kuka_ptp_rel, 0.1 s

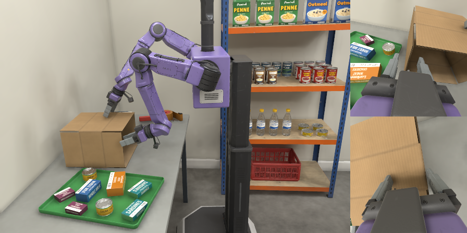R joints 128 3 25 96 94 28 -101, 602 -102 220, 48 3 -88, -8 -99 -8, 94. L joints 111 -8 12 127 -22 103 -39, 472 151 157, 93 -7 -36, -8 -100 -2, 52. Torso joints 826. Base. Camera 154 1501 777, 4 -94 -35, -100 -3 -4

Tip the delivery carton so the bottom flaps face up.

R: PTP_REL {A1 0.09, A2 0.12, A3 -0.10, A4 0.18, A5 -0.11, A6 -0.18, A7 0.15}
L: PTP_REL {A1 -0.83, A2 0.57, A3 0.11, A4 -2.41, A5 0.53, A6 -2.15, A7 0.12}
